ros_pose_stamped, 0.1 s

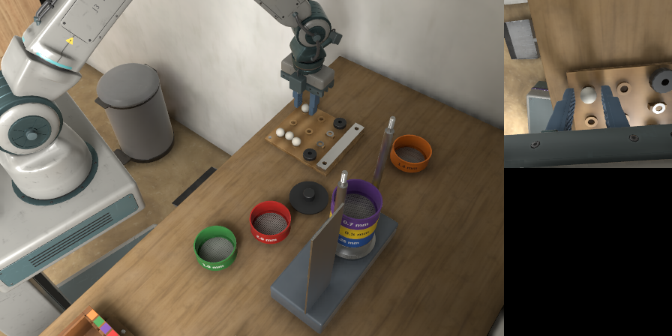R 601 -119 28, 0 0 -100, 22 -98 0, 32. Base. Camera 58 -698 822, 33 51 -79, 80 -60 -5
pose: {position: {x: 0.6006, y: -0.1187, z: 0.0282}, orientation: {x: 0.994, y: 0.111, z: -0.001, w: 0.001}}
gripper: {position: 0.0316}
base: {forward: 0.0000, left: 0.0000, turn_left: 0.000}

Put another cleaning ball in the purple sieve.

pose: {position: {x: 0.6006, y: -0.1187, z: 0.0291}, orientation: {x: 0.994, y: 0.110, z: -0.001, w: 0.000}}
gripper: {position: 0.0146}
base: {forward: -0.0002, left: 0.0000, turn_left: 0.000}
